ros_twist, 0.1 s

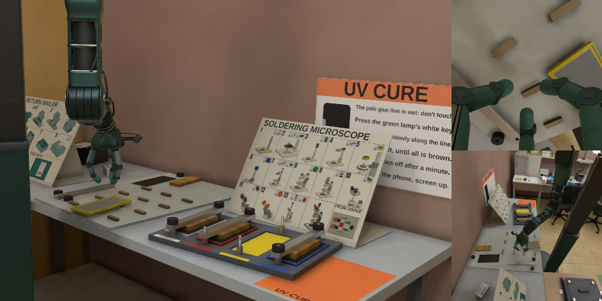R 177 271 72, 0 0 -100, -60 -80 0, 38, tips 0 -27 152, 23 14 153, -24 14 152. Base. Camera -132 -1399 467, 38 91 -18, 92 -38 2

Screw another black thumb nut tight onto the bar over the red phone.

twist: {linear: {x: 0.000, y: 0.000, z: 0.000}, angular: {x: 0.00, y: 0.00, z: 0.00}}
gripper: {position: 0.039}
thumb: {thumb_x: 0.000, thumb_y: 0.000, thumb_z: 0.000}
index: {index_x: 0.000, index_y: 0.000, index_z: 0.000}
middle: {middle_x: 0.000, middle_y: 0.000, middle_z: 0.000}
cmd_vel: {linear: {x: -0.138, y: 0.000}, angular: {z: 0.06}}
